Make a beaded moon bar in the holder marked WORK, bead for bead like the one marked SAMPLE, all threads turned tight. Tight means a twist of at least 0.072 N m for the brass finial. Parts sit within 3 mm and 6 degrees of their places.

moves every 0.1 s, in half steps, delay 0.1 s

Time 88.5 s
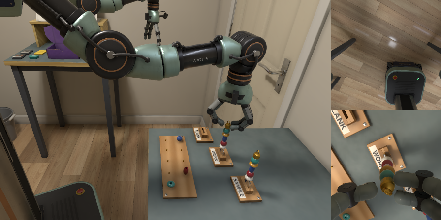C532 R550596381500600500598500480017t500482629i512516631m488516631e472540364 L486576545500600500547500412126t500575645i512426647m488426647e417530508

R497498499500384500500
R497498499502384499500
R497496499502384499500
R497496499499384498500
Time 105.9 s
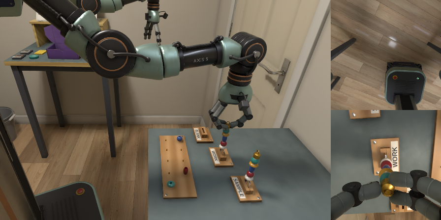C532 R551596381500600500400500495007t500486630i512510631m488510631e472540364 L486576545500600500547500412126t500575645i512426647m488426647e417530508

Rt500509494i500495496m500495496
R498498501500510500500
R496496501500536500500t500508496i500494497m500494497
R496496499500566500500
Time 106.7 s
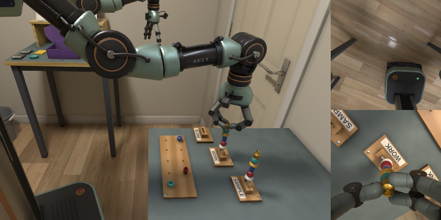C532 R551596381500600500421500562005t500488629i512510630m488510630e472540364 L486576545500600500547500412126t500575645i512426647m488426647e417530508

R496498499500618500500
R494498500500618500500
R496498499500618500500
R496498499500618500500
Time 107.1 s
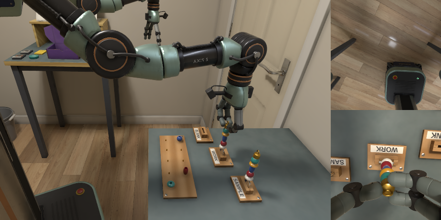C532 R550596381500600500493500600005t500488629i512510630m488510631e472540364 L486576545500600500547500412126t500575645i512426647m488426647e417530508

R496498499500618500500
R494498500500618500500
R494498500500618500500
R496498501500616500500
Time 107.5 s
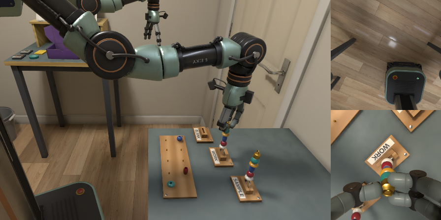C532 R550596381500600500577500564005t500488629i512510630m488510630e472540363 L486576545500600500547500412126t500575645i512426647m488426647e417530508

R496498501500614500500
R497498503500616500500
R496498501498616501500
R496498501500616500500
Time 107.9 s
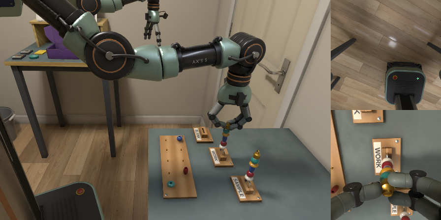C532 R550596381500600500600500497005t500488629i512510630m488510631e472540364 L486576545500600500547500412126t500575645i512426647m488426647e417530508

R497498503500616500500
R498498501500618500500
R498498501500616500500
R498498501500616500500
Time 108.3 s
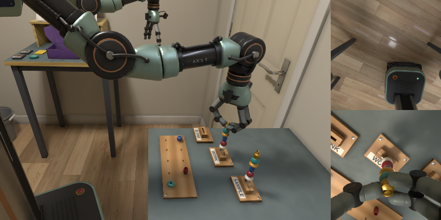C532 R550596381500600500565500424005t500488629i512510630m488510631e472540364 L486576545500600500547500412126t500575645i512426647m488426647e417530508

R498498501500616500500
R498498501500618500500
R498498501500616500500
R498498501500616500500
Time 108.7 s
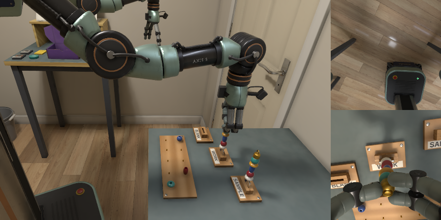C532 R550596381500600500489500401005t500488629i512510630m488510631e472540364 L486576545500600500547500412126t500575645i512426647m488426647e417530508

R498498501500616500500
R497498499500610500500
R497498499500594500500
R497498499500566500500t500505498i500495498m500496498
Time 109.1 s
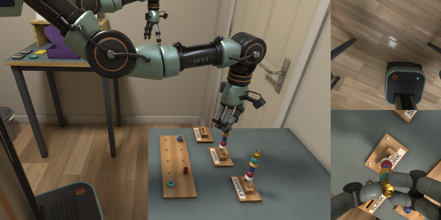C532 R551597381500600500421500439005t500488629i512510630m488510631e472540365 L486576545500600500547500412126t500575645i512426647m488426647e417530508

R497498499500534500500t500501500i500499500m500499500
Rt500499500i500501500m500501500
Rt500497500i500503500m500503500
Rt500496500i500504500m500504500
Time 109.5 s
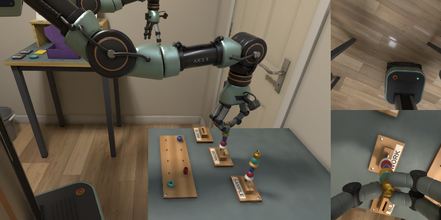C532 R551596381500600500409500458007t500487629i512511631m488511631e472539364 L486576545500600500547500412126t500575645i512426647m488426647e417530508

Rt500495500i500505500m500506500
hold
Rt500499500
hold
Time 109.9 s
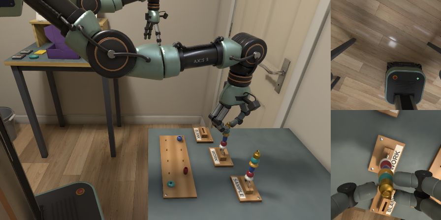C532 R551597381500600500409500458017t500482629i512516631m488516631e472539364 L486576545500600500547500412126t500575645i512426647m488426647e417530508

hold
R496496501500490500500
R496496501500466500500
R496496501500436500500
R496498501500406500500
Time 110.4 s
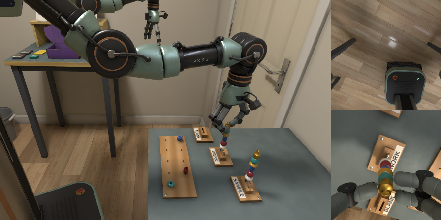C532 R551597381500600500414500449017t500482629i512516631m488517631e472539365 L486576545500600500547500412126t500575645i512426647m488426647e417530508

R496498501500392500500
R496498501502386499500
R494496502502382499500
R494496500500382500500
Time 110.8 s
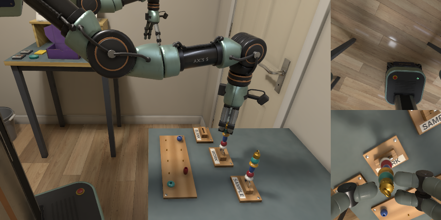C532 R551597382500600500469500405017t500482629i512516631m488517631e472540365 L486576545500600500547500412126t500575645i512426647m488426647e417530508

R496496499499382498500
R496498499500384500500
R496498499500384500500
R496496499500384500500
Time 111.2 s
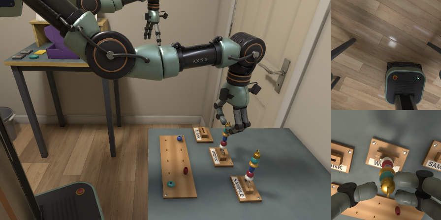C532 R550597381500600500550500414017t500482629i512516631m488517631e472540364 L486576545500600500547500412126t500575645i512426647m488426647e417530508

R496496499502382499500
R497498497502382499500
R497498497500384500500
R497498497500384500500
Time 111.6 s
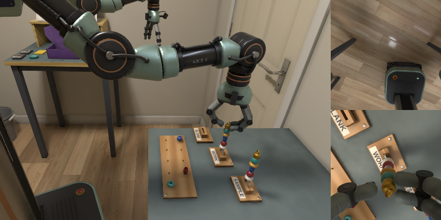C532 R550597381500600500599500489017t500482629i512516631m488517631e472540364 L486576545500600500547500412126t500575645i512426647m488426647e417530508

R497496499500384500500
R497496499499382498500
R497496499499382498500
R497498499500384500500
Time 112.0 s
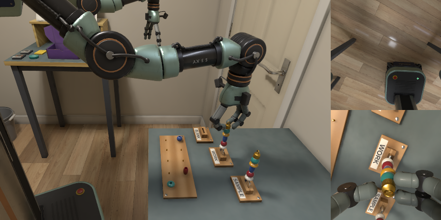C532 R550596381500600500582500558017t500482629i512516631m488517631e472540364 L486576545500600500547500412126t500575645i512426647m488426647e417530508

R497498499500384500500
R498498501500384500500
R498496501500384500500
R498496501500382500500
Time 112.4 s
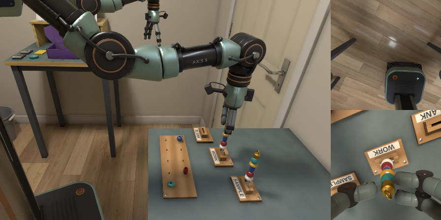C532 R550597381500600500513500599017t500482629i512516631m488517631e472540364 L486576545500600500547500412126t500575645i512426647m488426647e417530508

R498496501500384500500
R498498501500384500500
R499498503500384500500
R499498503500384500500
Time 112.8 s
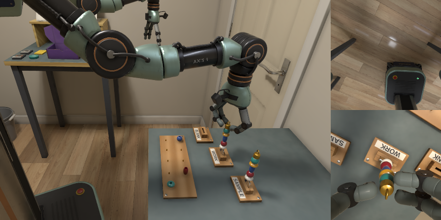C532 R551597381500600500427500569017t500482629i512516631m488517631e472539364 L486576545500600500547500412126t500575645i512426647m488426647e417530508

R499496503500392500500t500506500i500495500m500494500
R496496501500408500500
R496498501499434498500t500505500i500495500m500494500
R496498499501464497500t500504500i500495500m500494500
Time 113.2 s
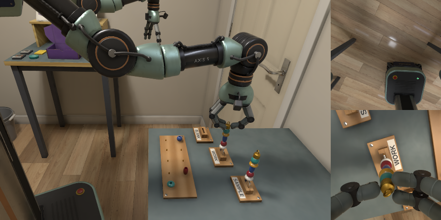C532 R551596381499600500401500510010t500486630i512513631m488513631e473539365 L486576545500600500547500412126t500575645i512426647m488426647e417530508

Rt500499499i500499499m500499499
Rt500503497i500497497m500497497
Rt500506495i500495496m500495496
Rt500508495i500494497m500494496
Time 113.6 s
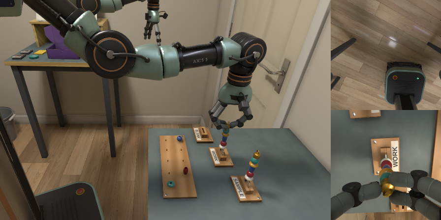C532 R551597381500600500400500494007t500487629i512511630m488511631e472540364 L486576545500600500547500412126t500575645i512426647m488426647e417530508

R498496501500502500500i500494497
R496496501500524500500t500511493i500491495m500491494
R496496501500552500500i500490495m500490494
R497496499500584500500t500512493i500489495m500489494
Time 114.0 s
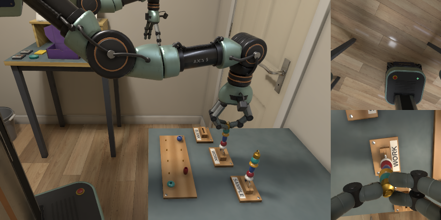C532 R551597381500600500400500505006t500488628i512511630m488510630e472540364 L486576545500600500547500412126t500575645i512426647m488426647e417530508

R497496499500606500500
R497496497500616500500i500489494
R495498497500618500500
R495498497500618500500
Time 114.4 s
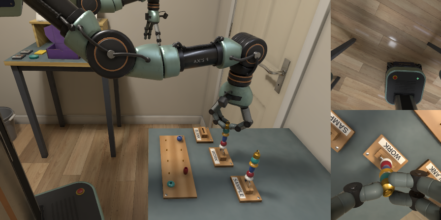C532 R551597381500600500430500571005t500488629i512511630m488510631e472540364 L486576545500600500547500412126t500575645i512426647m488426647e417530508

R496498499498618501500
R496498499498620501500
R494498502500618500500
R494498500500620500500
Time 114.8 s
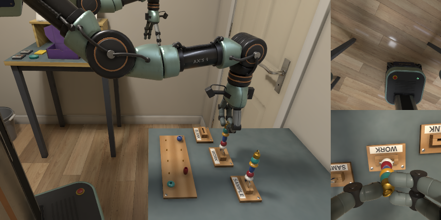C532 R551597381500600500506500600005t500488629i512511630m488510631e472540364 L486576545500600500547500412126t500575645i512426647m488426647e417530508

R496498499500618500500
R496498499500618500500
R494498502500616500500
R494498502498616501500
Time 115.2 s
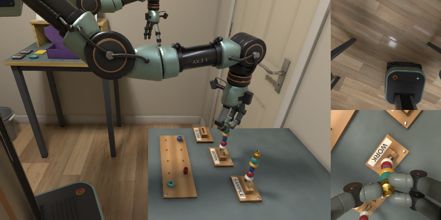C532 R550597381500600500584500555005t500488629i512511630m488510631e472540363 L486576545500600500547500412126t500575645i512426647m488426647e417530508

R496498501498620501500t500510494i500491495m500490495
R496498501500612500500t500508496i500492496m500492496
R496498501500590500500t500508495m500492495
R496498501500566500500
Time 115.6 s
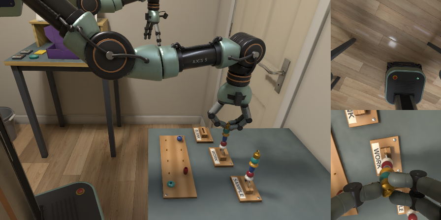C532 R550597381500600500599500487006t500488629i512510630m488511631e472540364 L486576545500600500547500412126t500575645i512426647m488426647e417530508

R496498501500554500500i500493496
R496498501500552500500m500491495
R496498501500552500500t500510494i500492495m500490494
R496498501500548500500t500511493i500491494m500489493
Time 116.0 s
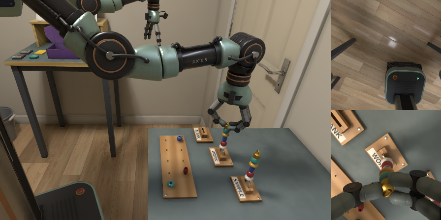C532 R550597381500600500584500446006t500488629i512510630m488511631e472540364 L486576545500600500547500412126t500575645i512426647m488426647e417530508

R496498501500536500500t500512492i500490494m500488493
R496498501500524500500
R498498501500518500500
R498498501500518500500
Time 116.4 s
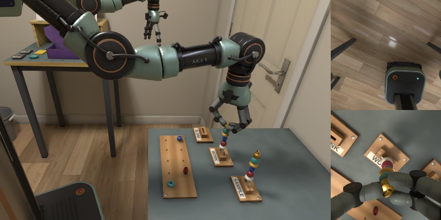C532 R550597381500600500571500430006t500488629i512510630m488511631e472540364 L486576545500600500547500412126t500575645i512426647m488426647e417530508

R496498501500518500500
R496498501500518500500
R496498501502516499500
R496498501502516499500
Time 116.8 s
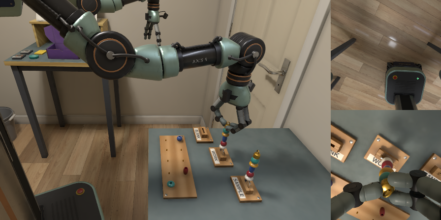C532 R550597381500600499563499423006t500488629i512510630m488511631e472540364 L486576545500600500547500412126t500575645i512426647m488426647e417530508

R496498499500518500500
R497498499500518500500
R498498501500518500500
R496498501500518500500
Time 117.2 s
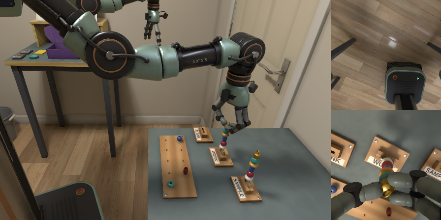C532 R550597381500600500552500415006t500488629i512510630m488511631e472540364 L486576545500600500547500412126t500575645i512426647m488426647e417530508

R496498501500518500500
R496498499500516500500
R496498501500518500500
R496496501500496500500
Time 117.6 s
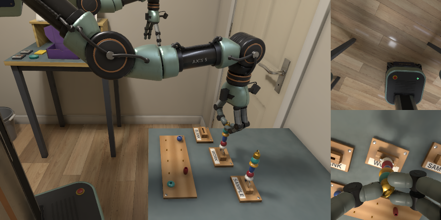C532 R550597381500600500542500409006t500488629i512510630m488511631e472540364 L486576545500600500547500412126t500575645i512426647m488426647e417530508

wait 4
Rt500509495i500493496m500491495
Rt500503499i500498499m500497499
Rt500499500i500501500m500501500
Rt500497500i500502500m500502500
R497498499t500496500i500504500m500504500
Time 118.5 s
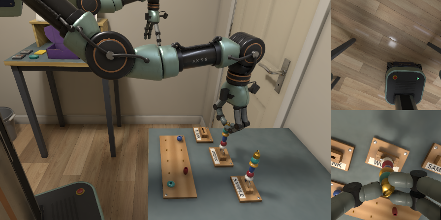C532 R550596382500600500546500411007t500487629i512511631m488512631e472540364 L486576545500600500547500412126t500575645i512426647m488426647e417530508

Rt500495500i500505500m500505500
Rt500495500i500507500m500507500
Rt500496500
Ri500503500m500503499
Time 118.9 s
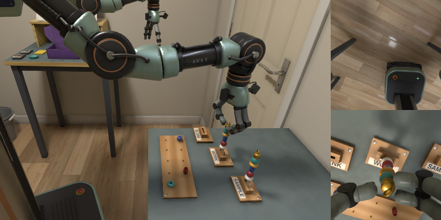C532 R550597382500600500546500411019t500481629i512517631m488518631e472540364 L486576545500600500547500412126t500575645i512426647m488426647e417530508

hold
R496494501t500496500i500504500m500503500
R496480501t500490502i500509500m500509500
R496462499t500491501m500508500
R496440499t500495500
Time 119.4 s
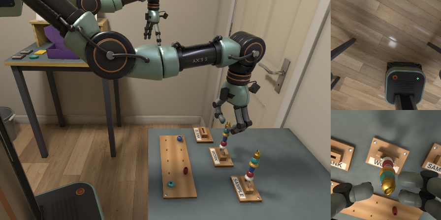C532 R550595382500600500546500411030t500476630i512522631m488522631e472540364 L486576545500600500547500412126t500575645i512426647m488426647e417530508

R494428500
R489420505
R484424509
R485442507
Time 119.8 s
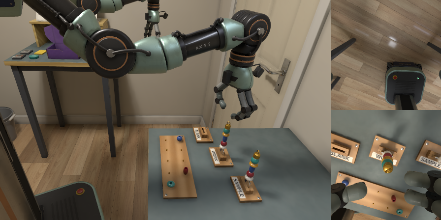C532 R549582382501600500546500411040t500471630i512528631m488528631e473539362 L486576545500600500547500412126t500575645i512426647m488426647e417530508

R489460504
hold
hold
R498498501
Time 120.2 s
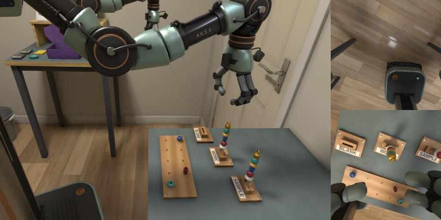C532 R548573383501600500546500411040t500471630i512528631m488528631e474538361 L486576545500600500547500412126t500575645i512426647m488426647e417530508

hold
hold
hold
hold
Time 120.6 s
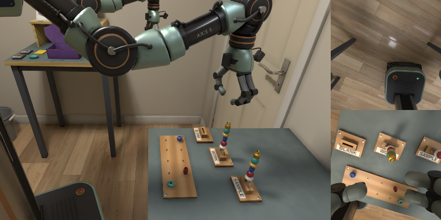C532 R548574383500600500546500411040t500471630i512528631m488528631e474537362 L486576545500600500547500412126t500575645i512426647m488426647e417530508

hold
hold
hold
hold
